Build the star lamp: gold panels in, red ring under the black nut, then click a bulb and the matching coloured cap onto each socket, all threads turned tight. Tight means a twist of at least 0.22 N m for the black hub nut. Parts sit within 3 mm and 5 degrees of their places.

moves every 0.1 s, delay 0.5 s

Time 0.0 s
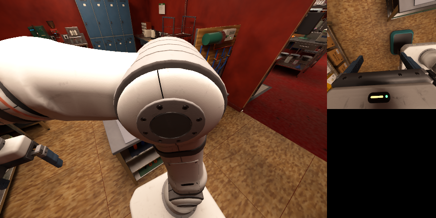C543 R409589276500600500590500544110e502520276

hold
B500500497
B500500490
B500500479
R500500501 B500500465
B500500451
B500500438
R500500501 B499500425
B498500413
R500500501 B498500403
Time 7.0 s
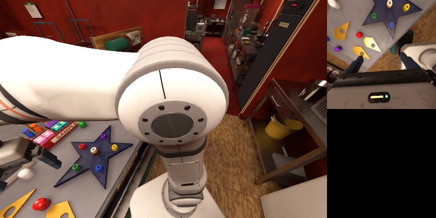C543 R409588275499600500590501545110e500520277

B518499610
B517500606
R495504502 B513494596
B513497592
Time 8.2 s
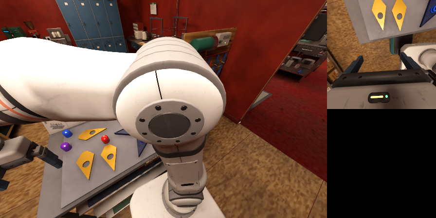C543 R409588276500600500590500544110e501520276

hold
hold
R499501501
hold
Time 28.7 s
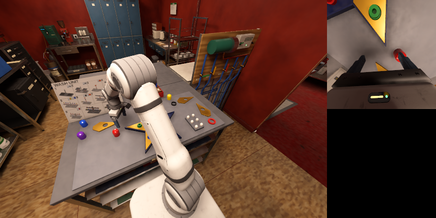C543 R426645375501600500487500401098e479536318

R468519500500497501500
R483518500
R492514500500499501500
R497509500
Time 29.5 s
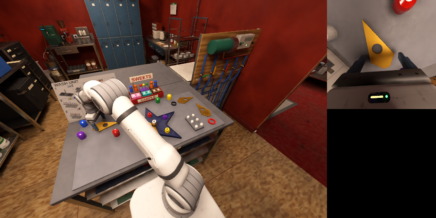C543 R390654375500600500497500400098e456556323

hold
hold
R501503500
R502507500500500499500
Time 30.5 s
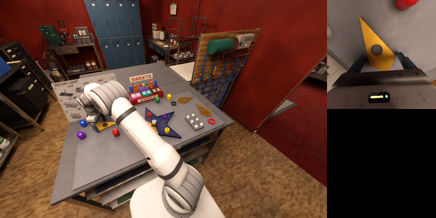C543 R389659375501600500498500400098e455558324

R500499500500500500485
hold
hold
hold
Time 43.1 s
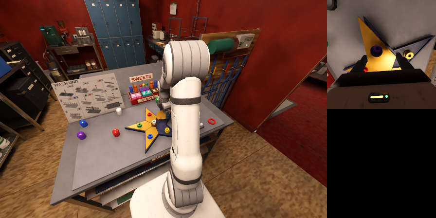C543 R502644390500600500542500409086e512527317

R500499500500501500500
hold
hold
R500500500
R500501500
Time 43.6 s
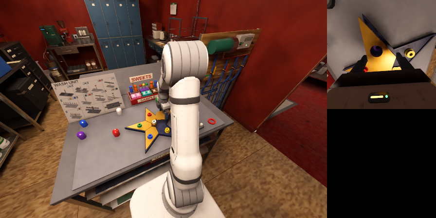C543 R501645389500600500540500408086e512527317

R500507500
R500514499
R500517499
R500516500
R500515500
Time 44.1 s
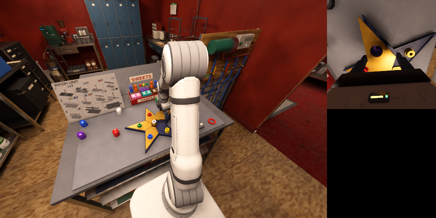C543 R501645389500600500539500408086e512527317

R500514500
R500511500
R500509500
R500506500
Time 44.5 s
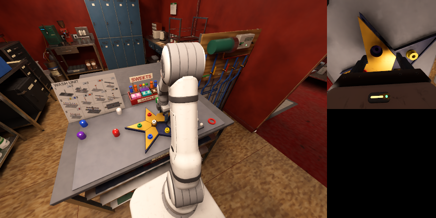C543 R501650389500600500539500408086e512528320

R500503500
hold
hold
R500500500499500500510
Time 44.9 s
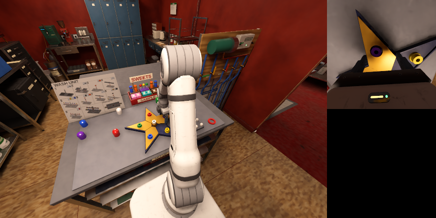C543 R501655389500600500540500408086e511530324

R500500500499500500508
hold
hold
hold
hold
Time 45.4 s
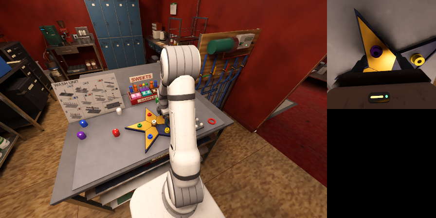C543 R501657389500600500539500408086e511531325

hold
hold
R503492504
R508485511500498500500
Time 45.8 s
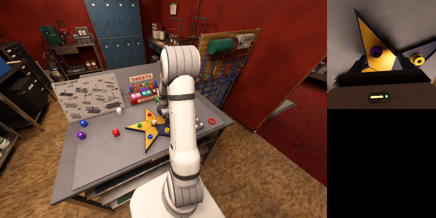C543 R501657389500600499539499408094e511531325

R517484523501496500500
R525489535501495500504
R530495543500494500500
R532498545500493500500
R533499545500493500500
R533500545500493500500
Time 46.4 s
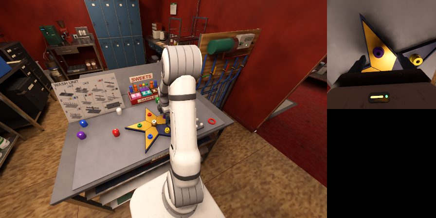C543 R503653392500600500541499409094e512531325

R533502546500493499500
R533503546501493499500
R533503546501493500500
R533504545501493500500
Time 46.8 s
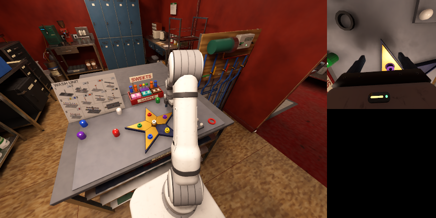C543 R515651409500600500549500413098e516535333

R533505546500493500500
R532506544500494500500
R528507539501494500500
R522507531501495499500
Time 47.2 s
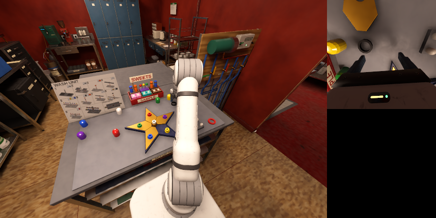C543 R527652425500600499557499418098e522545345

R515506521501497499500
R509505513501498500500
R505503507
R502502503
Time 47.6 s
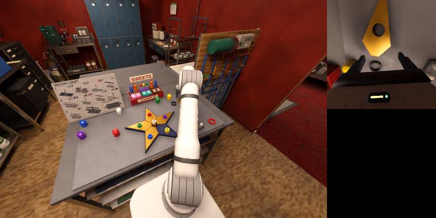C543 R542654446500600499565500424098e529561358

hold
R500501500
hold
R500500500
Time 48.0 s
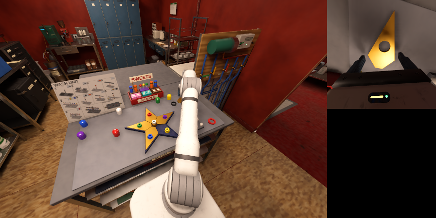C543 R547656453500600500568500427098e532572364

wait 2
R500503500499499500500
R501507501
R501509501
R501507500500500500492
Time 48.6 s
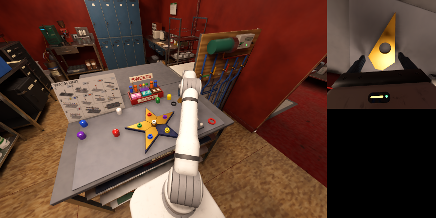C543 R548657454500600500568500427098e533574365

R500504500
R500503500
hold
hold
R500499499500500500485
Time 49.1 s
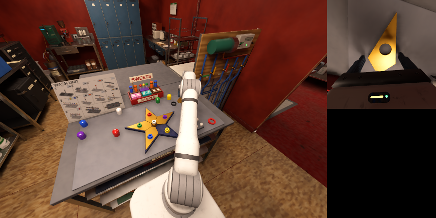C543 R548660454500600499569500428098e533576366

hold
R500500500
hold
hold
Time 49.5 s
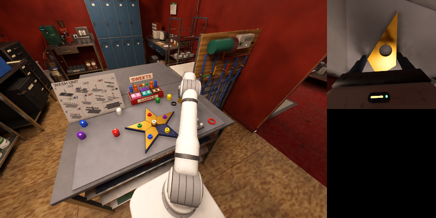C543 R548661454500600499569500428090e533576366

hold
R500492499
R498484497500502500500
R492474485500507500500
R486472472500511500500
R480473460500513500500
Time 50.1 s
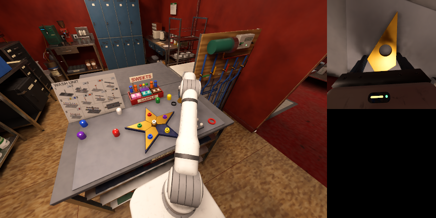C543 R548661454500600499569500428086e533576366

R477479454500514500500
R475485451500515500500
R475488450500515500500
R474491450499515500500
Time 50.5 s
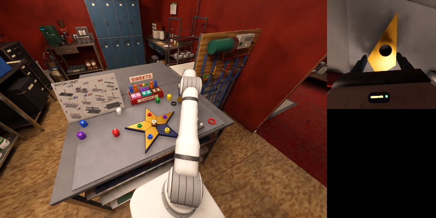C543 R546654451500600499564500424086e532571364

R474492450499515500500
R474494450499515500500
R475494450500515500500
R475496450500515501500
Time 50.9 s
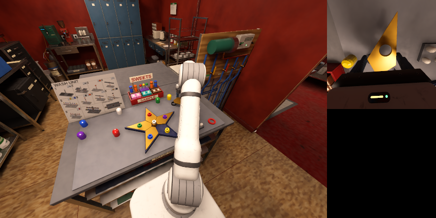C543 R537646432500600500548500412086e527551350

R475496450500515501500
R474497449499514500500
R474498449499514500500
R474500450499515500500
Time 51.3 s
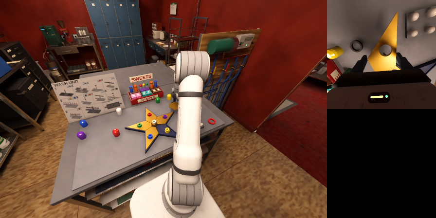C543 R526643412501600500528500404086e522537335

R475501451500515501500
R478502458500512501500
R483503466500510500500
R488504477499507500500
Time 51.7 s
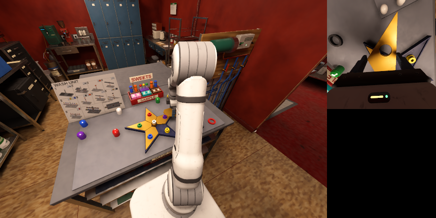C543 R517642394500600500510500400086e518528319

R492504485499505500500
R496503492
R498502496500501500500
hold
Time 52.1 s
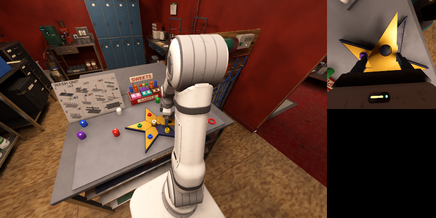C543 R506643373500600501489501401086e515522305

hold
hold
hold
hold
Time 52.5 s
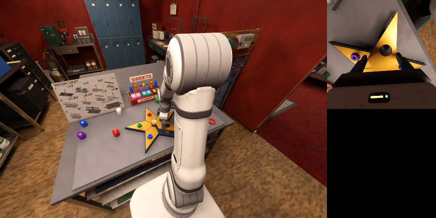C543 R503644367500600500482500402086e515521301

R501506501500500501500
R501512501
R501516501
R501516500
R501515499
R500514499
R500511500
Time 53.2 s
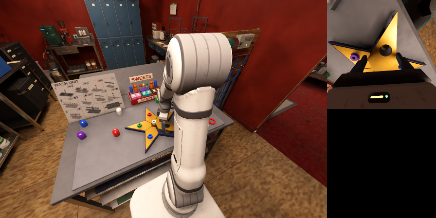C543 R503645367500600500482500402086e515521301

R500509500
R500506500
R500504501
hold
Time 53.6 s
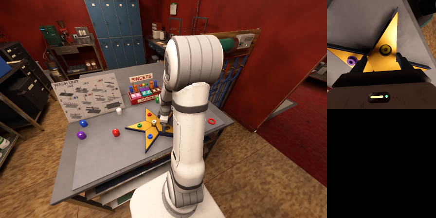C543 R503652368499600500482500402086e514523307

hold
R500500500500500500510
R500500500500500500508
hold
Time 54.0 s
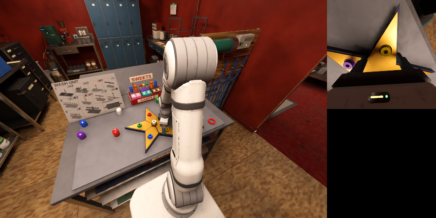C543 R503656367499600500482500402086e513524310

hold
hold
hold
R503490500
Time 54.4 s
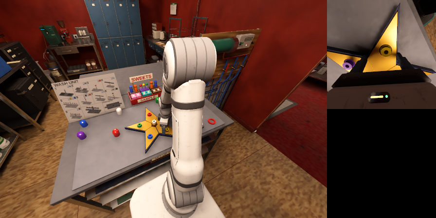C543 R503656368499600500482500402091e513524310

R507481501
R521478505500498500500
R536483508500497500476
R547488511500496500500
R550491512500496500500
R552493512500496499500
